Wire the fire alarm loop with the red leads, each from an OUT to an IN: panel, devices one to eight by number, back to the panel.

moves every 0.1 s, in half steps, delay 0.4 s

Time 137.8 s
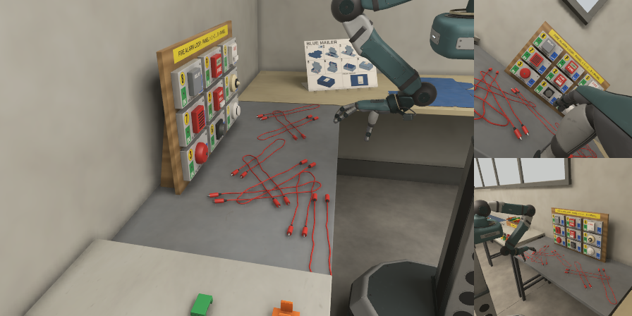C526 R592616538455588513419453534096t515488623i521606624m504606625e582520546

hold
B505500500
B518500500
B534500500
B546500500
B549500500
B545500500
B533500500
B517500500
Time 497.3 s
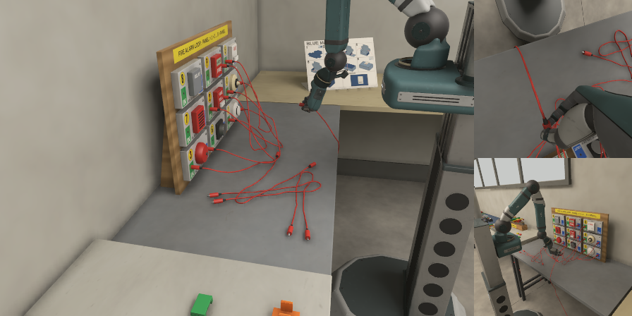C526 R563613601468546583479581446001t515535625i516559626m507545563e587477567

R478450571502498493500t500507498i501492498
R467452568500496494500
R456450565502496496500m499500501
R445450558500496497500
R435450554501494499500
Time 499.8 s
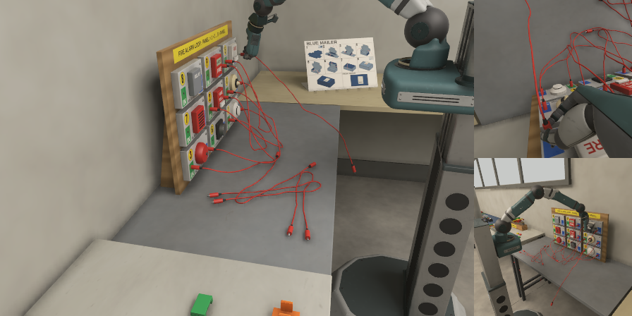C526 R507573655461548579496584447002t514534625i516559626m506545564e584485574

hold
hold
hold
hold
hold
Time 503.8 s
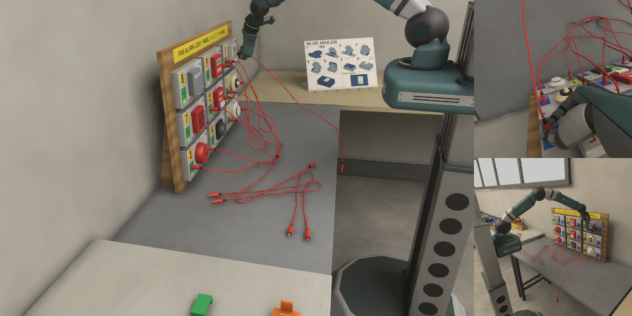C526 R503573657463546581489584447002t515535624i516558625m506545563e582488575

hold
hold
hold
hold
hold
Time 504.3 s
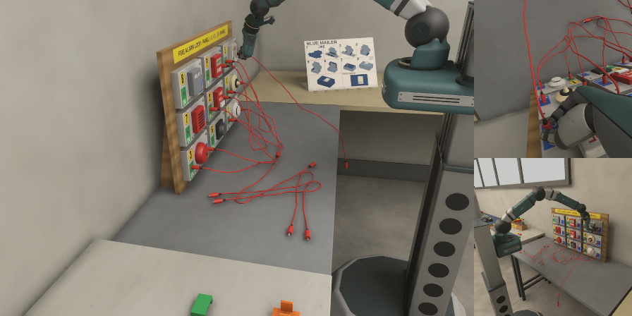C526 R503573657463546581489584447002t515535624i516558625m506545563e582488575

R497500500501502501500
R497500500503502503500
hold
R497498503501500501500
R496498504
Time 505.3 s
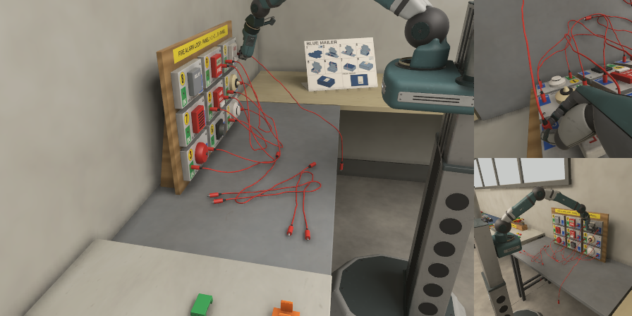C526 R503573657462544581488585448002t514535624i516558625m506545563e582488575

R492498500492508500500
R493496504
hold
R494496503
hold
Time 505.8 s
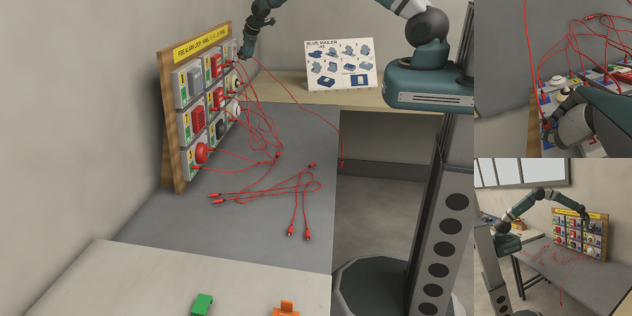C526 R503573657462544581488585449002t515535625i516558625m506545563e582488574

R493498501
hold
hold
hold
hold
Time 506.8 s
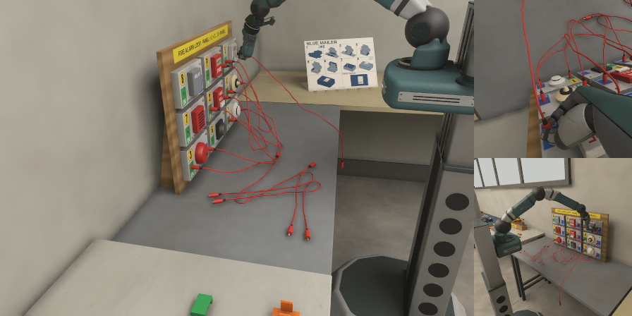C526 R503573657462544581487584448002t515535624i516558625m506545563e582488575

R496498501508494503500
R496498501508494503500
R496498498508494503500
R496498498508494503500
R496498498508494503500
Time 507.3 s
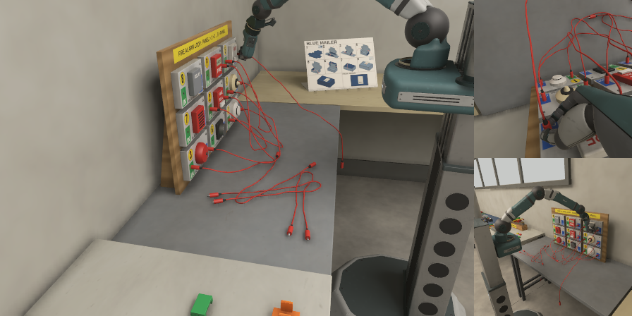C526 R503573657460541582488586451002t515535624i516558625m506545563e583487574

hold
hold
R496498501
R497500503503498500500
R497500503507498505500
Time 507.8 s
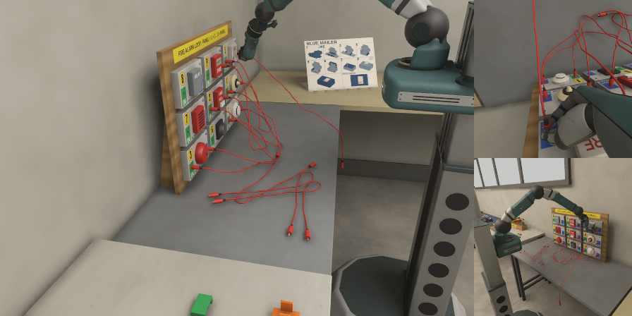C526 R503573656454534582488589456002t515535625i516558625m506545563e584485573

R496500501512496508500
R497500500515488502500
R497498503514482495500
R497496503505488490500
R494496500493498490500
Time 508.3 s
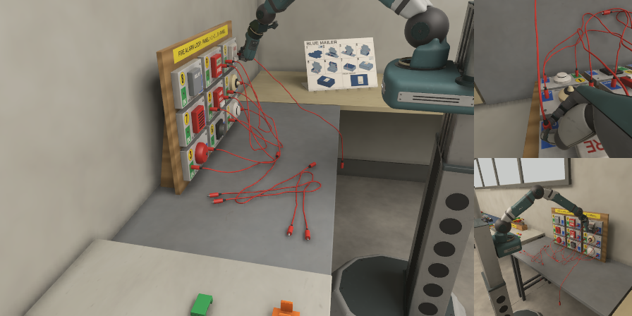C526 R503574657453531583487590459002t515535624i516558625m506545563e584485573

R493494498486508497500
R492496497486516502500
R492498497494512508500
R494500500505504512500
R497500503517490506500
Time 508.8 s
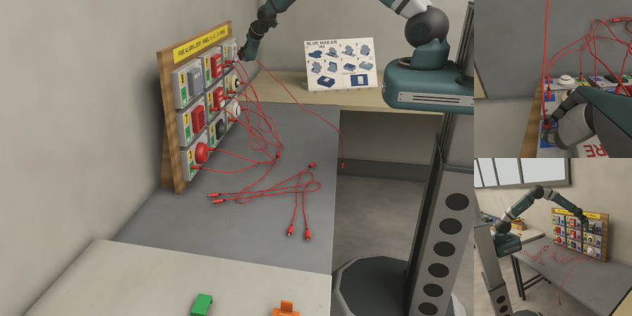C526 R503574657448530580495592462002t515535625i516558625m506545563e584485573

R497500503520482498500
R496498501509490498500
R494496500496500498500
R494496500496502498500
hold
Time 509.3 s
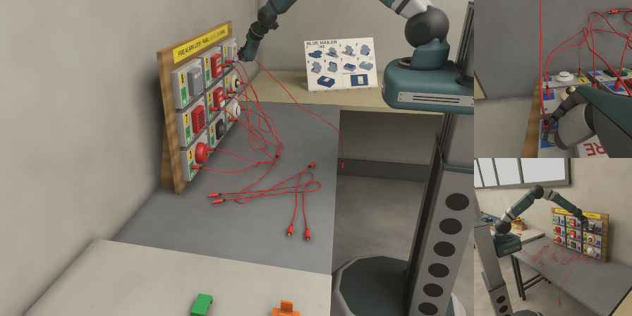C526 R502574657449526582489592463002t515535625i516558625m506545563e584485573

R496496498500500500500
hold
hold
hold
R494498500
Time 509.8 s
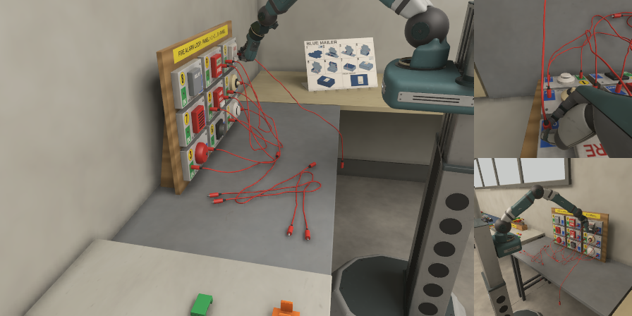C526 R502574657448528581491592463002t515535624i516558625m506545563e584485573

hold
hold
hold
hold
hold
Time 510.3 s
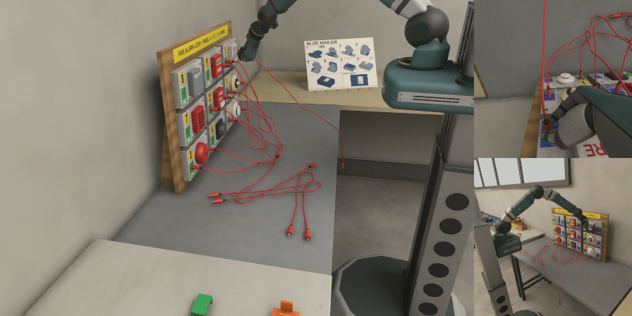C526 R502574657448528581491592463002t515535625i516558625m506545563e584485573

R497498500t500511497i502490497
R499498499t500503499i501497499
Rt500499500i500501500
R499498499t500497500i499503500
R504498499t500495500i499505500m500500501
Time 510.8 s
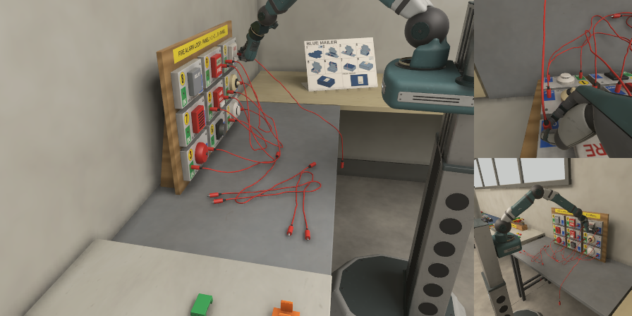C526 R502574657448528581491592463002t515535625i516558625m506545563e584485573

R511498498503498500500t500494500i499506500m500501503
R519500497504496499500t500496500i499505500m500499507
R520500495506496497500i500502500m500499504
R516500496504496499500m500499506
R510500499i500499500m500499505
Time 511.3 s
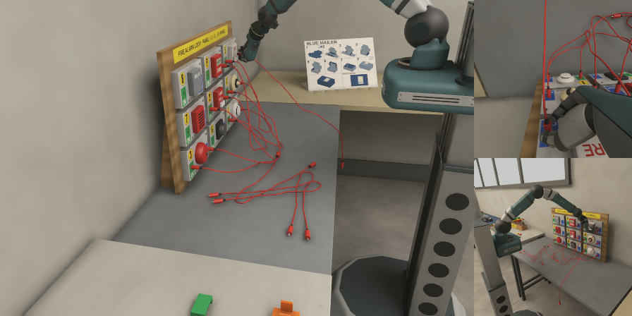C526 R503573657448527581491593463008t515531625i515563626m506545564e584484573

Rt501500500m500499504
R501500501500500500500m500500502
R500500500m500500502
hold
hold
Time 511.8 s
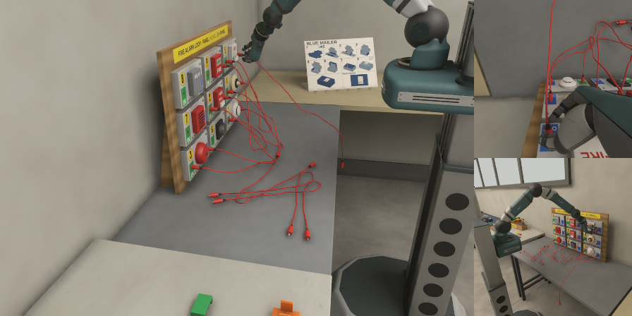C526 R507573656446525580493594467012t515528625i515566626m506543572e586482572

hold
R501506501
R500510503t500506500i501494500
hold
Rt500506500i501493500
Rt500502499i500496499
Rt500507498i500492498m500500498
Rt500502500i500499500m500501500
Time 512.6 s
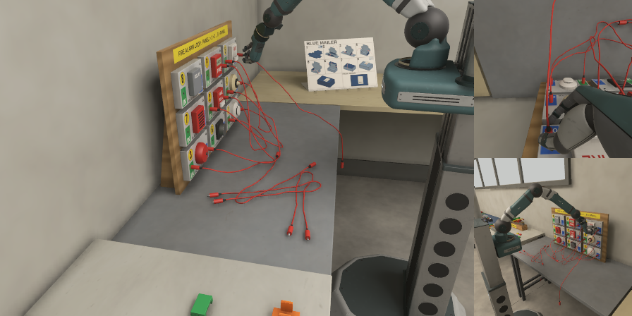C526 R507574656446525580493594467010t515529625i515565626m506543574e586482573

Rt500503500i500501500
R497496500i501497499m500501500
R493494498t500506498i501491497m500500497
R489492499t500510496i502486495
R486492502t500511495i502486494m500500497
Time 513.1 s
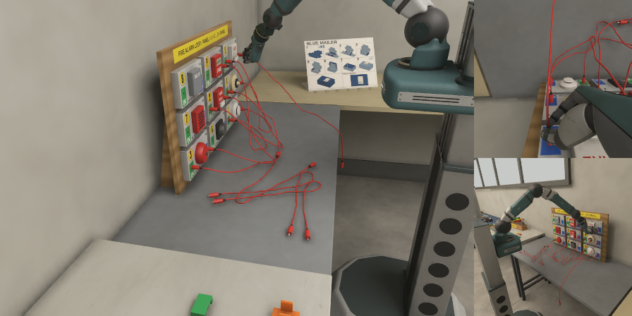C526 R507575656446525580493594467000t516536624i516556625m506543573e586482573

R483494505t500513495i502486495m500500497
R478496506500500500500m500500497
R477496507m500500497
R474496507m500500497
R476496509501498501500
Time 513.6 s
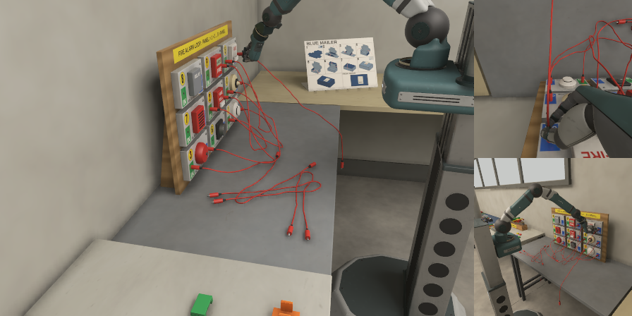C526 R506573656446525580493594466000t516537624i516554624m506544571e586482572

R479496506i502488495m500500497
R479494506
hold
Rm500501498
hold
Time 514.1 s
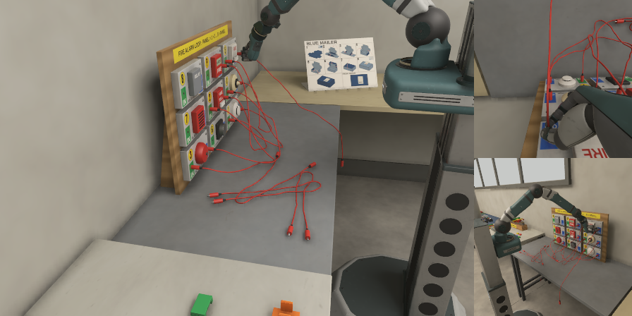C526 R505573657446526580494593465000t516537624i517553624m506544567e585484573

R480494508
R486496505
R491498502501500501500
R499498501
R504498499
Rt500508497i501494497m500499501
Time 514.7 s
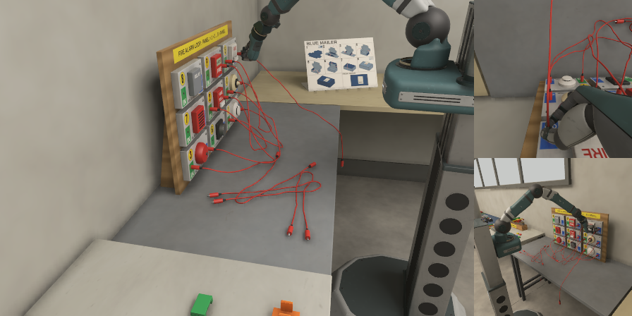C526 R505573656446526580494593465000t516537623i517553624m506545563e585483573

R501500499t500499500i500504500m500499504
R503500500t500492501i499511501m500499506
R503500500500500500500t500491501i499511501m500499509
hold
Ri499503500m500499504
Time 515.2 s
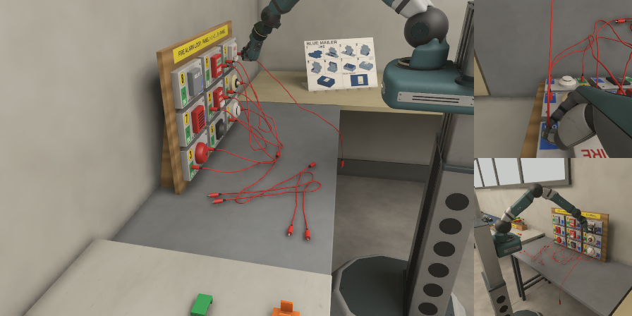C526 R505573656446526580493594466000t515537623i516554624m506545564e586482572

R499500499t500499500m500500502
hold
hold
hold
R501498499
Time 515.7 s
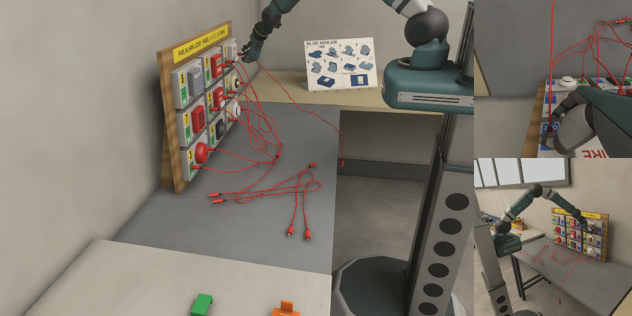C526 R506573656446525580493594466011t515528624i515566625m507543574e586482572

R512494486
R527490473
R545488467
R559488467500504500500
R573490471499508501500
R580490472497512503500
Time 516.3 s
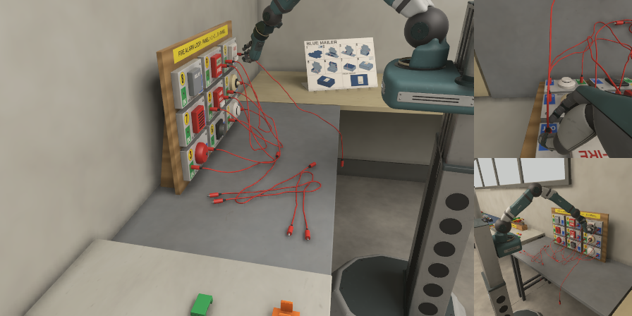C526 R507572654446525580493594466011t515528624i515566625m507543574e587481572

R574496468490520509500
R561504466482530516500
R545510464476542524500
R533516459469550531500t500499500i500501500
R526518457466552534500
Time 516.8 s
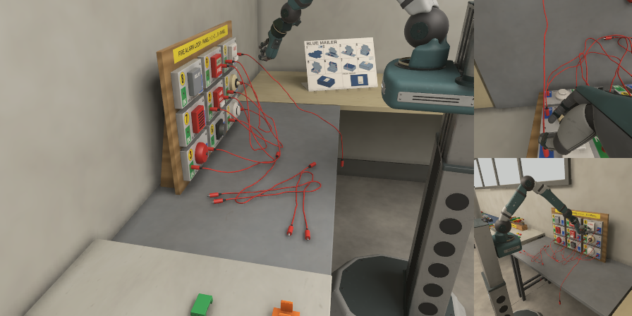C526 R526569645451526584488593465011t515528624i515566625m507543574e596470565

R526520457466554534500
R524520459465556532500
R524518459463556534500
R524518459464556535500
R526518460464558535500t500499500i500501500
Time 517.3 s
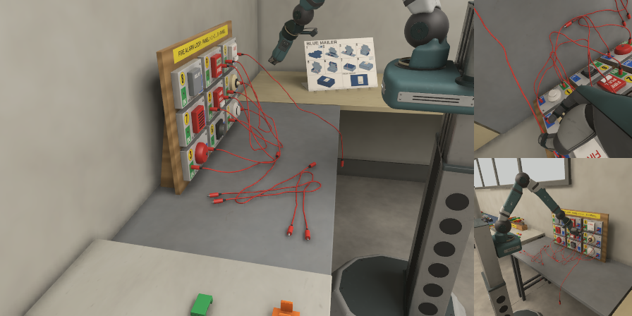C526 R538574635481540590448574456012t515527624i515566625m507544575e602464560

R526518460463558534500
R527520462463558534500
R530526462464560535500
R529530463464560535500
R529536463464560535500
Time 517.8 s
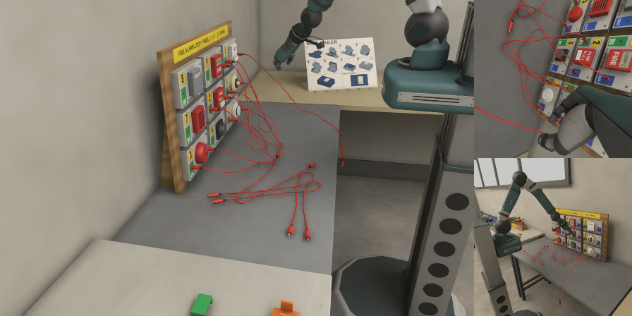C526 R546580623509567574410537477013t515527624i515567625m507544575e604462556

R530542465464560535500t500499500
R531550466466560534500
R531556466466562537500
R530562467466562537500
R533568467467560535500
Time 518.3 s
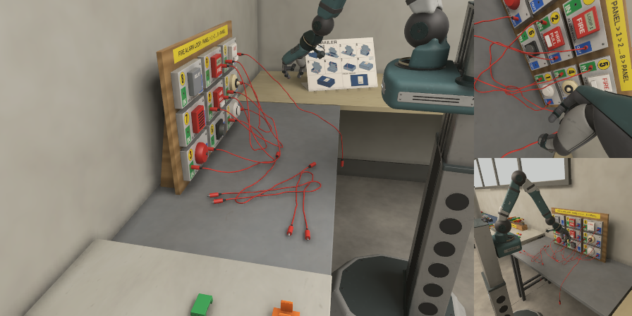C526 R554589611515591539403505525014t515527624i515567625m507544575e606461556

R534572466467560535500
R536576462469560537500
R534578463470558535500
R531576466470552533500
R533572465479540525500
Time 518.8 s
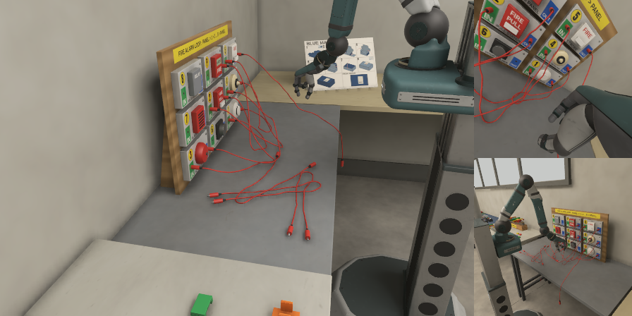C526 R562606600494600505434493574015t515526624i515567625m507544575e600468565

R536564465487526515500
R522538477494514508500
R507512493
R501502499500500500500
R500500500
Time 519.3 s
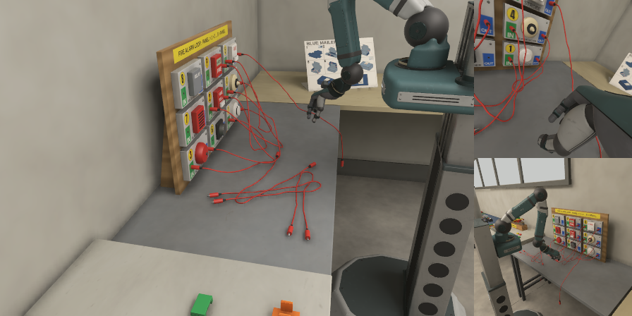C526 R570626590465593489475501597015t515526624i515567625m507544575e587490581

hold
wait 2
R520502522500514506500i500501500
R541506541500528508500t500499500
R549506550499532511500
R550506552501534513500i500501500
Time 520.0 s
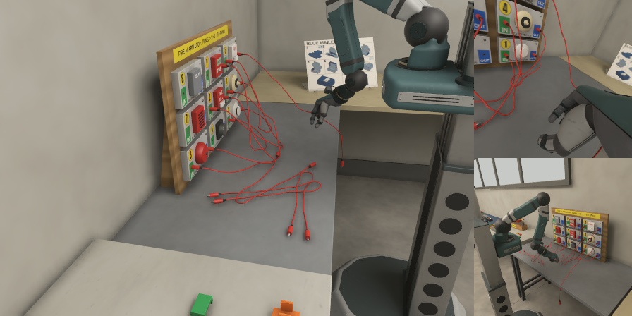C526 R572629588462592489479503598015t515526624i515567625m507544575e585497585

R549510550502532511500i500501500
R549512550502530511500
R549516550502530511500
R549518547502530511500
R549520547502528511500
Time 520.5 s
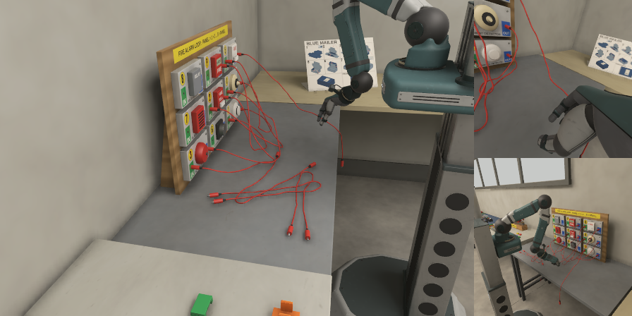C526 R581631598453588499501502600016t515525624i515568625m507544575e593501594

R549522547502528511500
R547522549504526510500
R543522544504524510500
R529514525503514506500
R511504509
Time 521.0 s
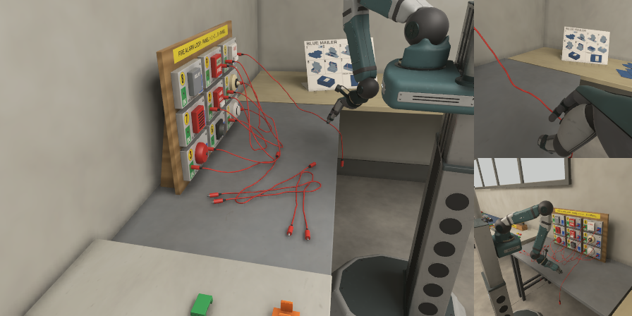C526 R593635612445582515529502596016t515525624i515569625m507544575e606510603

hold
R503500500500500500500
hold
R500500500
hold
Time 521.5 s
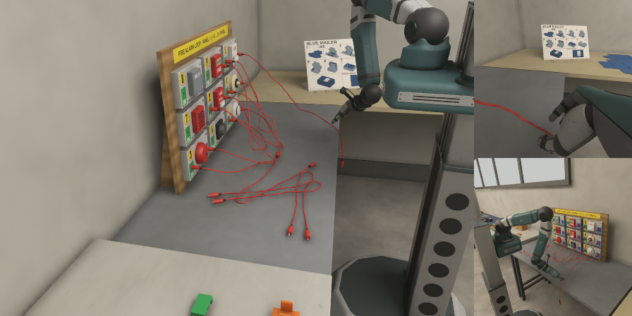C526 R601639621443578526544503590016t515525624i515569625m507544575e614516608

hold
R493512507
R487524515500498500500
R482530516500496500500
R484528515
R488526511500498500500t500505499i500496499m500500499
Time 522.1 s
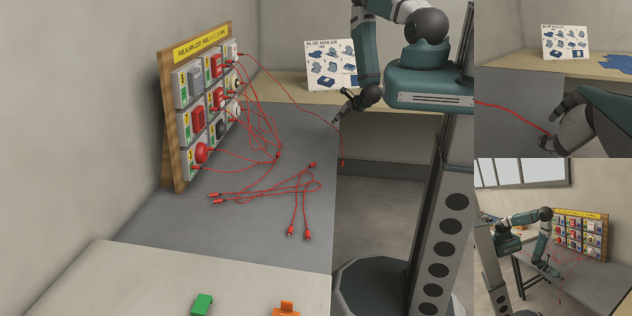C526 R601639621443578526544503590016t515525624i515569625m507544575e614516608

R490524507500498500500t500502500i500497500
R490524507500498500500t500503500
R490522507500498500500t501506499i501495499m500500497
R494514505t500501500i500499500m499500500
Rt500498500i500501500
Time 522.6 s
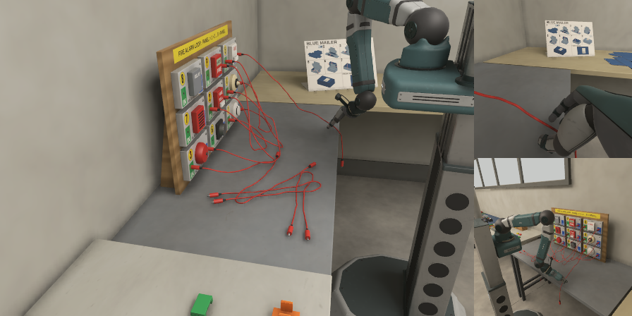C526 R597647625442578524542503591013t515527624i515567625m507544574e611522608

Ri499503501m500500502
Rt500503501i500497501
Rt500503500
Rt500504500i500494500
Rt500505500i501493500
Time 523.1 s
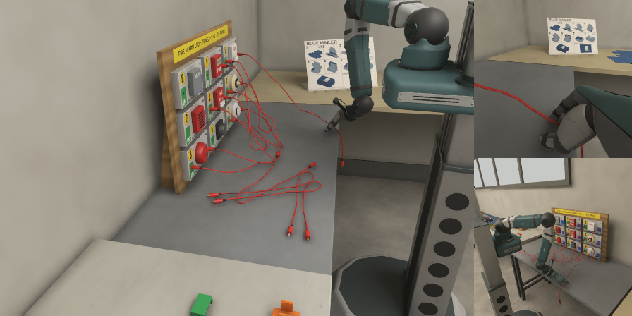C526 R595651626442578523540503591011t515529624i516565625m506543573e610526609

Rt500504500i501493499
Rt500504500i501493499
Rt499504500i500494500
Rt500504500
Rt500504500i501495499
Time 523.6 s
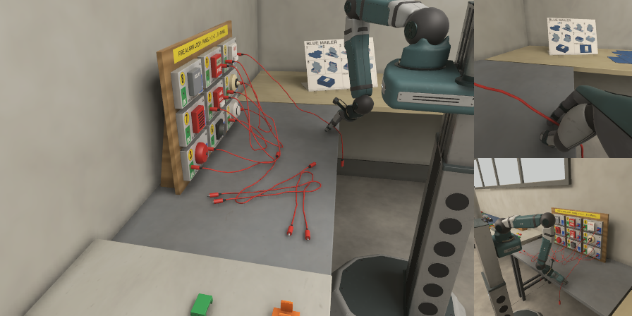C526 R595651626442578524540503591003t515533624i516559626m506544574e610526609

Rt500504500i501494498
Rt500504500
Rt500506500
Rt500508499
Rt500509499
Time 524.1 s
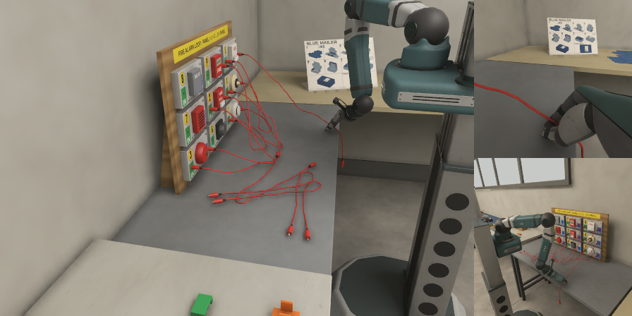C526 R595651626442578524540503591000t515538625i517550625m506544574e610526609

Ri500497499
Rt501510497i501493498m500500499
Rt502512495i502490496m500500497
Rt501514496
Rm500500497
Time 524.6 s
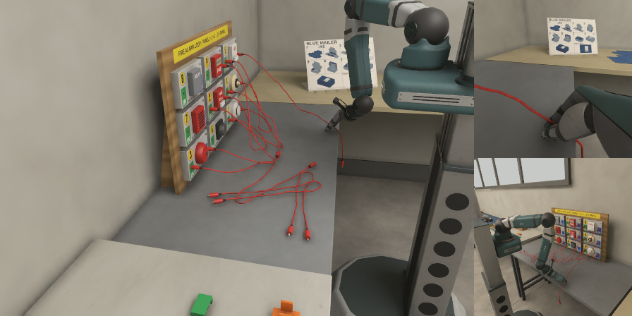C526 R595651626442578524540503591000t514539626i517549625m506544574e610526609

Rm500500497
Rm500500497
Rt502512496m500500497
Rm500500497
Rm500500497
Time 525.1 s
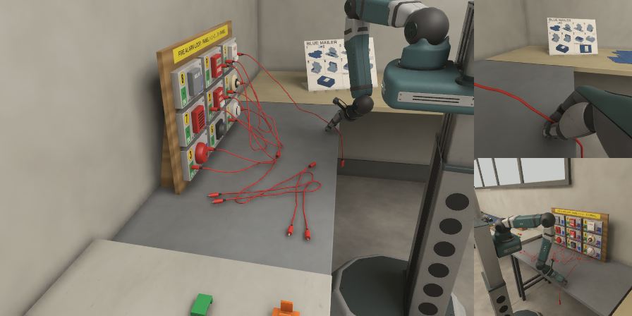C526 R595651626442578524540503591000t514541626i517551625m506544571e610526609

Rm500500497
Rm500500497
Rm500501498
hold
Rm500501499
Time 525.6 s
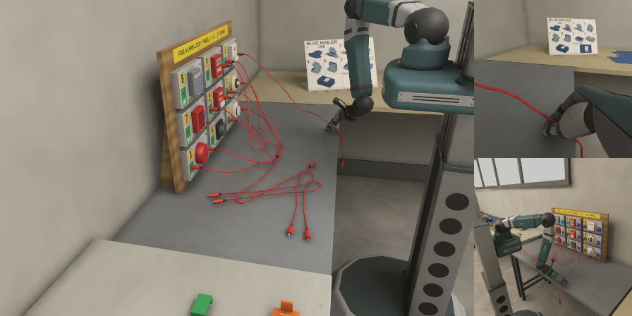C526 R595651626442578524540503591000t514542625i517551626m507544566e610526609

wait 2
R500470500
R499442499
R499432499
R499434499
R497434500
R496434501500498500500
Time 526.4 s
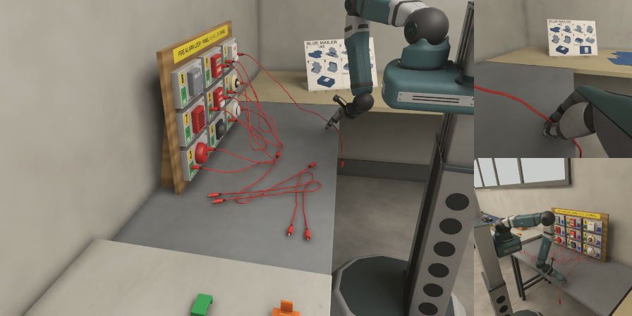C526 R595646626442578524540503591000t514542625i517551626m507545563e610523608

R492438500
R483442502500496500500
R469450504500492500500
R456458508500490500500
R443468509500486500500
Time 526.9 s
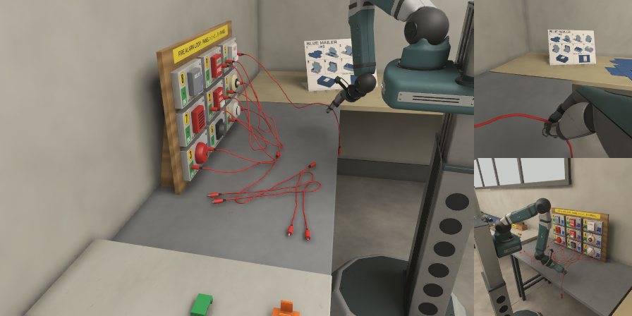C526 R595630626442578523540503592000t514542625i517551626m507545563e611504603

R433478507499484499500
R429490500500482497500
R431500490499480496500
R437514476499478493500
R441526465499476490500
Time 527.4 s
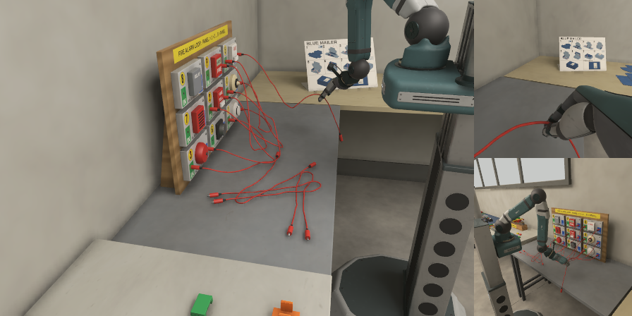C526 R584617627440578518531503595000t514542625i517551626m507545563e608490594

R445538455499472487500
R450544448498472486500
R456544443499472484500
R461542443501470486500
R467542441502470485500
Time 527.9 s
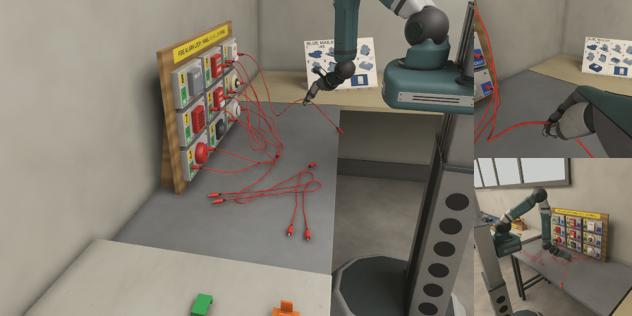C526 R567620622443582505511502599000t514542625i517551626m507545563e598489589

R473542441502470485500
R479538441503470486500
R481536441503470486500
R483538440505468485500
R483538440505468485500
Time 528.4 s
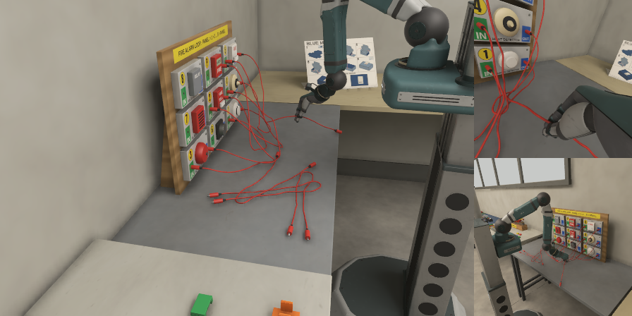C526 R558631608455589492486502599000t514542625i517551626m507545563e586497586

R484536441503468486500
R487534444505470487500
R492522464503482492500
R495508486500494497500
hold
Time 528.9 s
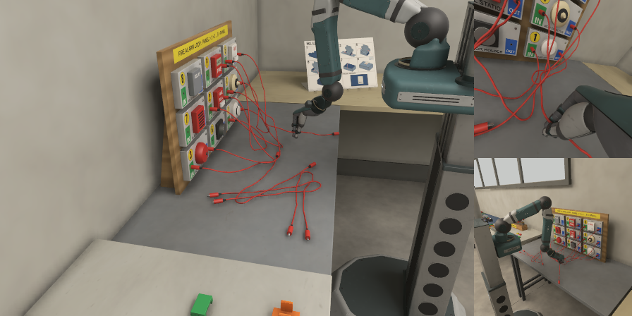C526 R554642591472595486458502591000t514542625i517551626m507545563e576505581

hold
hold
hold
hold
R492490485503488497500
R484482471507478493500
